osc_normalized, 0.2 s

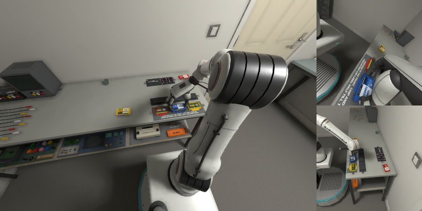R 459 -73 45, -4 -3 -100, 1 100 -3, 75, tips 21 16 177, 33 110 178, 9 114 178, -14 60 80, -31 60 72. Base. Camera 16 143 636, 62 -10 -78, -16 -99 0

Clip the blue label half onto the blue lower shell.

[0.000, 0.004, -0.003, 0.007, 0.000, 0.000, 0.12, 0.000, 0.000, 0.000, 0.000, 0.000, 0.000, 0.000, 0.000, 0.000, 0.000, 0.000, 0.000, 0.000, 0.000, 0.000, 0.000, 0.000, 0.000]
